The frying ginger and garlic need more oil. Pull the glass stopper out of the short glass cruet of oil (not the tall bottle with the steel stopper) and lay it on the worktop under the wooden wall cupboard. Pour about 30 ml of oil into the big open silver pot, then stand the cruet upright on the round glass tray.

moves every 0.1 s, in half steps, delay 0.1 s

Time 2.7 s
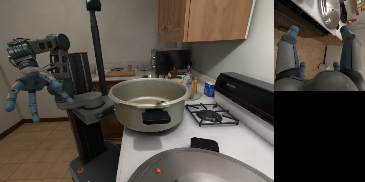C521 R418545352556562444454468418160t500407658i593500658m500593658r407500658e383494454

hold
R500494500
R500480500e500482500
R500464500e500464500
R500456500e500456500
R500458500e500458500
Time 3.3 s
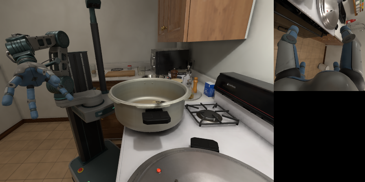C521 R418540351556562444454467418160t500407658i593500658m500593658r407500658e383491454

R500468500e500460500
R500484500e500476500
hold
hold
hold
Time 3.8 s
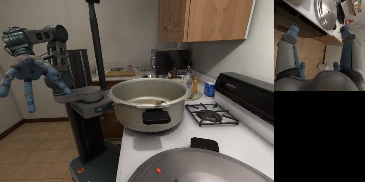C521 R418534351556562444454468418160t500407658i593500658m500593658r407500658e383483454

hold
Rt500503500i500500499m500500499r499500499
Rt500509501i496500500m500496500r504500500
Rt500531507i482500506m500482506r518500506
Rt500531505i482500505m500482505r518500505
Rt500532503i482500505m500482505r518500505
Rt500527499i484500503m500482503r518500503
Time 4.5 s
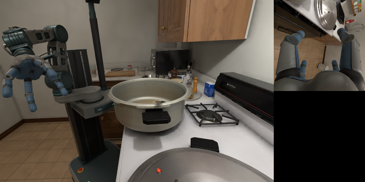C521 R418534351556562444454467418129t500432663i581500661m500581661r419500661e383483454

Rt500522496i486500501m500482502r518500502
Rt500517495i489500500m500482501r518500501
Rt500510495i492500499m500482500r518500500
Ri492500499m500486499r518500499
Rt500502499i492500499m500489499r518500499
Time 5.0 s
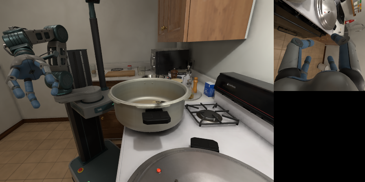C521 R418534351556562444454467418071t500465658i562500663m500555664r444500664e383483454

Ri492500499m500492498r518500497
R504498502i493500498m500493498r517500496
R523490514502496498500i494500498m500494498r517500496
R543482529504494498500i494500498m500494498r517500495
R562474543506492497500i494500498m500494497r516500494
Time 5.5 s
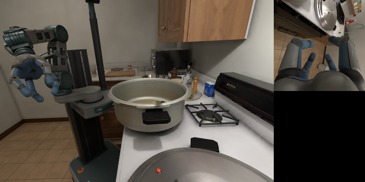C521 R420533353557562445454468417056t500467657i551500661m500542662r470500661e383483455

R577470552509488495500i494500498m500494497r516500493
R582472557509486495500i494500497m500495497r515500492
R584476559508486497500m500496498r515500492
R584478561508488497500i497500499r514500491
R582480561508488497500r514500490
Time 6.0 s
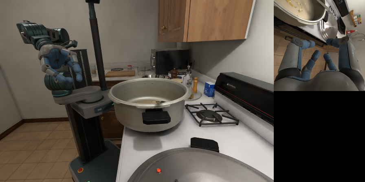C521 R440526366564563456462476411048t500467657i542500658m500534658r493500651e382487461

R582484561509486495500r513500490e465516486
R584486561509486495500r513500489
R584490563508486497500r512500488
R584492563508486497500r509500489
R584494563508486497500r506500491
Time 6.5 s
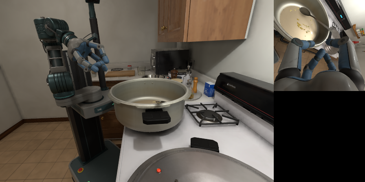C521 R463522383570564469472484405047t500467657i541500658m500533658r513500636e373493456

R584496563508486499500r504500493
R586500563508488499500r503500493
R586502563508488499500r502500494
R586504563508488499500r502500494
R584508563508486499500r501500494
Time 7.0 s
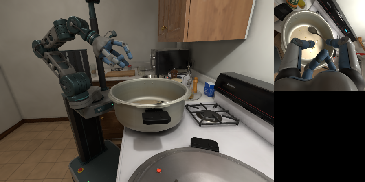C521 R486522400574565483484492402047t500467657i541500658m500533658r520500624e374503437

R586510563508486499500r501500494
R586512561508486501500
R586514559508486501500
R586516557510486501500r500500499
R585520555510488501500
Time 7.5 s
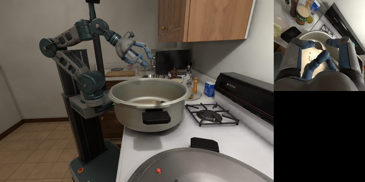C521 R509525417575566497496500400047t500467657i541500658m500533658r521500617e391500429

R587524555508488501500
R587528553508486501500
R587530549510486501500
R588536543510488503500
R590540542508488503500
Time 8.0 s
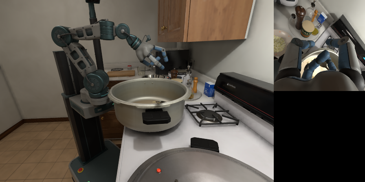C521 R532532431572568512507509401047t500467657i541500658m500533658r521500616e413488426

R589544538508488503500
R587548529508488505500
R586552521508490505500
R585556515508490505500
R571552510506492505500
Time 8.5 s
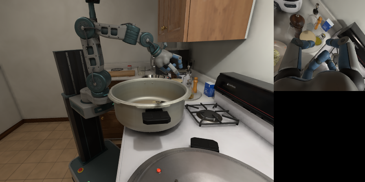C521 R556544441567571523517517403047t500467657i541500658m500533658r521500616e443481426

R552542501504494504500
R528524497
hold
hold
hold
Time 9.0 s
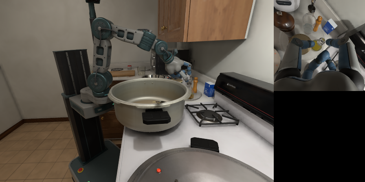C521 R568553442563572529521520404047t500467657i541500658m500533658r521500616e460483425

R517512508
R535522514
R542528517
R539528516
R531522513
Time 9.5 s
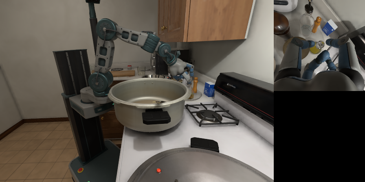C521 R574557444563572529521520404047t500467657i541500658m500533658r521500616e466484426

R521516510
R512508505
hold
hold
hold
R500500500
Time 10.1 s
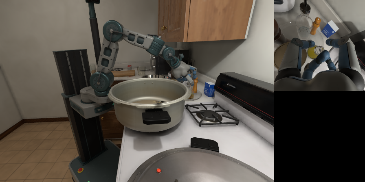C521 R579561446563572529520520404047t500467657i541500658m500533658r521500616e472486427

R502500500
hold
R502500502
hold
hold
Rt500511500m500492500
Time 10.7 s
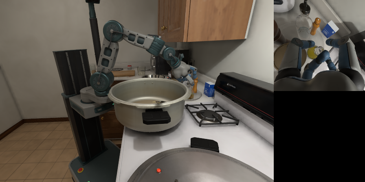C521 R579561446563572529520520404047t500467657i541500658m500533658r521500616e473486427

Rt500513500m500493501
Rm500493501
Rm500493501
Rt500503500m500493501
R500500498t500505499m500493501
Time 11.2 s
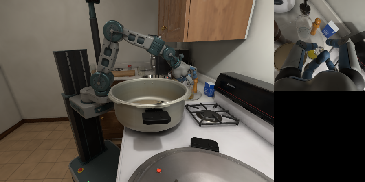C521 R579561447563572529521520404028t500478658i541500658m500526659r521500616e473486427

Rt500506498m500493500
Rt500508497m500492500
Rt500509496m500490498
Rt500510495
Rt500511494
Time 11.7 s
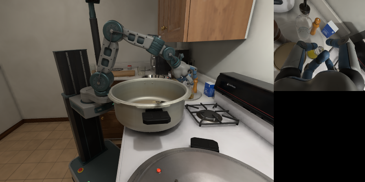C521 R579561446563572528520520404026t500479658i541500658m500524662r521500616e472486427

hold
hold
R500500500508500503500
R502500498513500507500
R502500496515500508500
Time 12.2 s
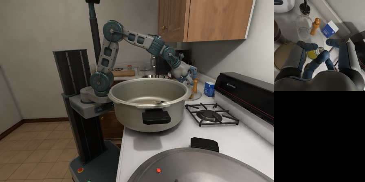C521 R579561446563572529520521404026t500481657i541500658m500526663r521500616e473486427

R500502498515498506500
R500502498514500505500t500499501
R500502498513500507500t500498502
R500502500512500505500t500498502
R502502496510500503500t500502499
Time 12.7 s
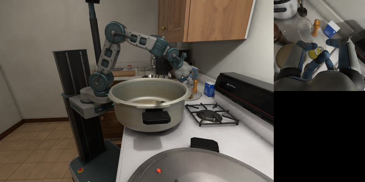C521 R579561446558572538519534408027t500477659i541500658m500523662r521500616e476488423

R500500496506500503500t500507497
Rt500512493m500492498
Rt500516491
Rt500518490
Rt500517491
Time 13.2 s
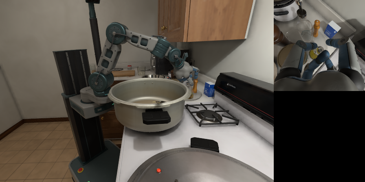C521 R579560446557571541518538409025t500479657i541500658m500523663r521500616e477489422

hold
hold
R500502500496498498500
R500500500492498495500
R500500502492498495500
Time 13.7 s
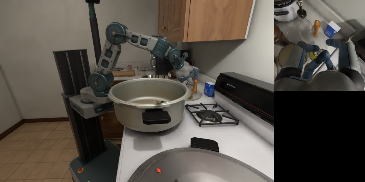C521 R579560446558571541519537409020t500487653i541500658m500526664r521500616e477489422

R500498502492496495500
R502496500490496495500
R500494500490498495500
R498494502490498495500
R498494504490498495500
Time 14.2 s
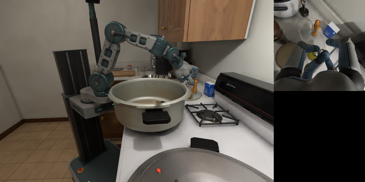C521 R580560446560571537523529407020t500488652i541500658m500527664r521500616e475488423

R500494502490498495500
R502492502490496495500
R506488497485492494500
R517484492481490492500
R547486475481486492500
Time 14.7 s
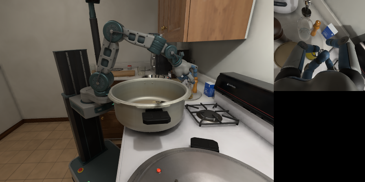C521 R580558446562572532528518406019t500488652i541500658m500527664r521500616e473487426

R575494456483484492500
R583520453484488496500
R576546462484496498500
R558572480486500501500
R541588492490504503500
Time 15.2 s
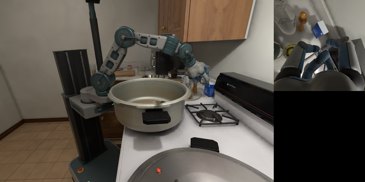C521 R597561436562574526538501408019t500488652i541500658m500527664r521500616e488495424

R526590499494506503500
R518582504496504504500
R510562505
R506538503
R500518502
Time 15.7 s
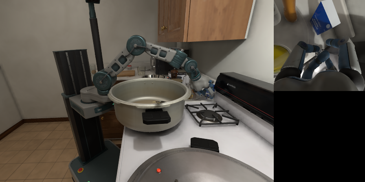C521 R605582435560578521536497407019t500488652i541500658m500527664r521500616e500504426

hold
hold
hold
Rt500495501m500506499
Rt500491504m500507500
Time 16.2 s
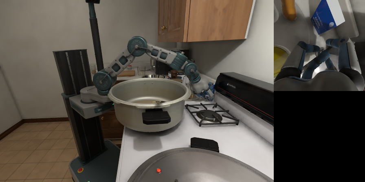C521 R605584436560577521536497407019t500488652i541500658m500527664r521500616e501504426

Rt500487505m500507499
Rt500492504m500507499
Rt500500501m500505499
Rm500505499
Rt500504500m500507499
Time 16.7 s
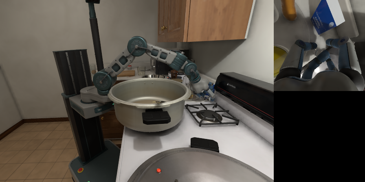C521 R605584436560577521536497407039t500477657i541500658m500536663r521500616e501504426

Rt500502500m500507499
Rm500507498
Rm500505498
Rm500501498
Rm500493497
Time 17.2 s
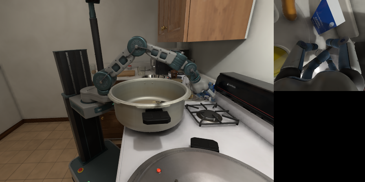C521 R605584436560578521536497407041t500481657i541500658m500541660r521500616e501504426

R500498500m500490497
R498492500
R496482500
R494470497t500499501
R494460497
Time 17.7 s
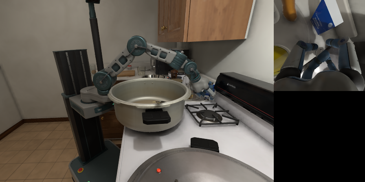C521 R604583435560577521536497407033t500481657i541500658m500533657r521500616e500503426

R492458497
R494460497
R496476498
R498492500
hold
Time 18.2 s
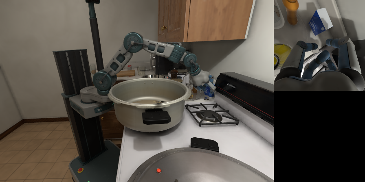C521 R603573435560577521536497407033t500480658i541500658m500532657r521500616e496500426

R500500500
R498496500t500489500i491500500m500499501r481500524
R484478496504504502500t500477500i502500500m500511501r436500541
R469460491508508505500t500475500i507500500m500515501r443500536
R457454487514512505500m500514500r456500520
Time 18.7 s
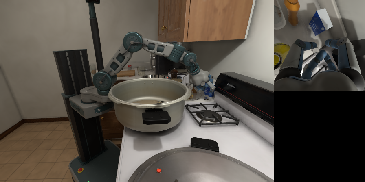C521 R602571435559578521535498406044t500470658i537500658m500533658r505500638e495499426

R451462491519516508500r474500505
R450470495521518510500
R452478499523518512500
R454486501523518512500
R456492501523518512500
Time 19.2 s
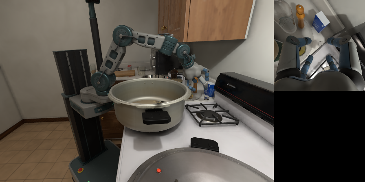C521 R589562433557578525520516403075t500453658i546500658m500547658r454500657e484492423

R455498509523516512500
R456502517523514514500
R461510530519508514500
R468514535515502512500e490498495
R481510526
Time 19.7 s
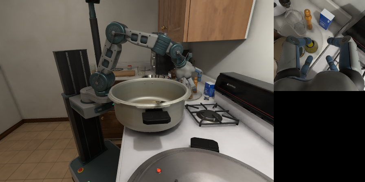C521 R577562437552579533504537407075t500453658i546500658m500547658r453500657e477488422

R493504507
hold
hold
R506510503501498508500
R511522507500498516500
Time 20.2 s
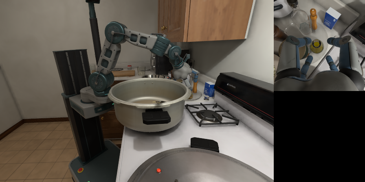C521 R575563440550579536503540408075t500453658i546500658m500547658r453500657e476488422

R515530510498498522500
R513532509496498522500
R511536511494498517500
R511538513491498513500
R509532511491500509500
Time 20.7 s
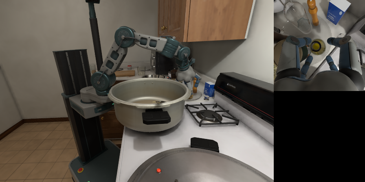C521 R577571442535587535498538408075t500453658i546500658m500547658r453500657e488494423

R505524507493500507500
R502512502496500504500
hold
R500500500
R500500500r501500500
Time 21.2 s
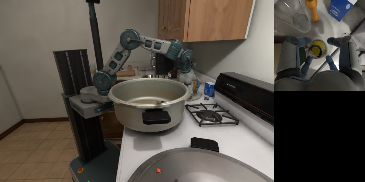C521 R579576444530590531496533406075t500453658i546500658m500547658r452500657e492496426

Rt500506500i494500500m500495500r505500500
Rr500500501
Rt500506500i494500500m500495500r499500500
Ri494500500m500495500r499500500
Rt500501500i494500500m500495500
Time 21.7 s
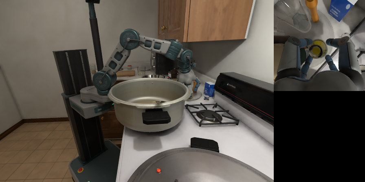C521 R579576444530590531497533406066t500458658i541500658m500543658r453500658e492496426

Ri494500500m500495500
Ri494500500m500495500
Rt500500499i494500500m500495500
Ri494500500m500499500
Rt500507498i494500498m500493498r507500499
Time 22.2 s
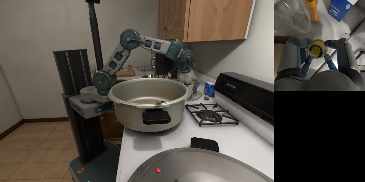C521 R579576444530590531496533406060t500458658i534500658m500537658r453500658e492496426

Rt500516496i482500492m500481493r521500495
Rt500523492i470500485m500469486r532500489
Rt500524491i468500483m500466484r534500487
hold
hold
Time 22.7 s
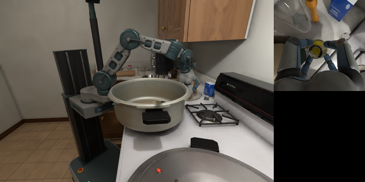C521 R579576444530590531496533406056t500460657i531500657m500535657r456500657e492496426

hold
hold
hold
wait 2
R499486492502502498500
R496468481504502496500
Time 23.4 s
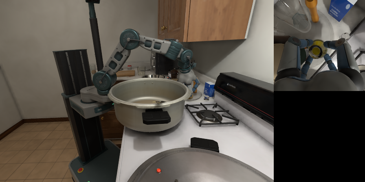C521 R579576444530590531496533406056t500460657i531500657m500535657r456500657e492496426

R494444463509506491500
R494428447511506489500
R488418438507504487500
R487414436504500484500
R480412440496492481500
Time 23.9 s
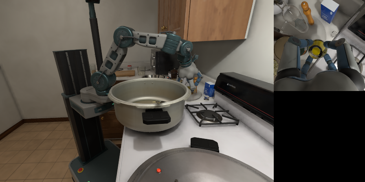C521 R577562433538586535495539408056t500460657i531500657m500535657r456500657e485493419

R478414443490484481500
R475422449484480480500
R477432455480478480500
R476444463480476482500
R477454467478476484500
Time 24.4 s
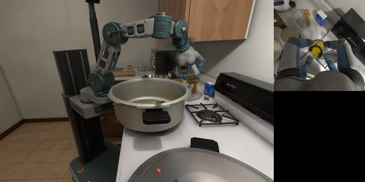C521 R571540419549581532515528405056t500460657i531500657m500535657r456500657e475489414

R477462473477476486500
R476464477477476486500
R478470480477476486500
R478476480475476485500
R478478482475474487500
